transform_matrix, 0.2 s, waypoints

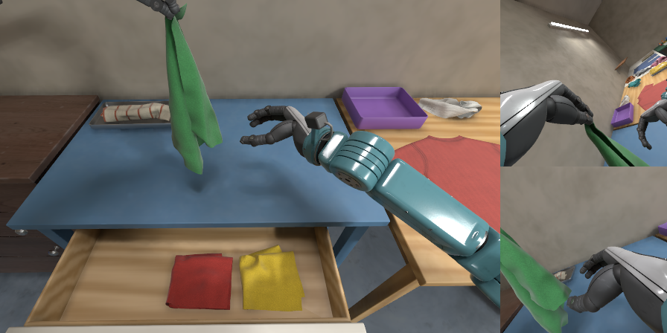R 569 -1 972, 21 92 -34, 98 -22 0, 52, tips 15 13 124, 21 80 125, 4 80 125. L 574 117 1185, 33 -55 -77, -40 65 -64, 0, tips 15 -43 126, 22 -50 126, 3 -53 126. Base. Head 0 47. Camera 186 0 1271, 68 0 -73, 0 -100 0
right matrix: 0.076 0.976 0.207 0.569 0.334 -0.220 0.917 -0.001 0.940 0.000 -0.342 0.972; gripper: 0.052; thumb: 0.015 0.013 0.124; index: 0.021 0.080 0.125; middle: 0.004 0.080 0.125
left matrix: -0.852 -0.403 0.334 0.574 -0.524 0.651 -0.549 0.117 0.004 -0.643 -0.766 1.185; gripper: 0.000; thumb: 0.015 -0.043 0.126; index: 0.022 -0.050 0.126; middle: 0.003 -0.053 0.126
base: 0.000 0.000 0.000
head: 0.002 0.821

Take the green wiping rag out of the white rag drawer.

right matrix: 0.091 0.965 0.247 0.565 0.331 -0.263 0.906 0.001 0.939 -0.001 -0.343 0.973; thumb: 0.015 0.014 0.124
left matrix: -0.787 -0.472 0.398 0.576 -0.617 0.601 -0.507 0.118 0.000 -0.645 -0.764 1.185; thumb: 0.017 -0.064 0.118; index: 0.020 -0.040 0.121; middle: 0.005 -0.045 0.123
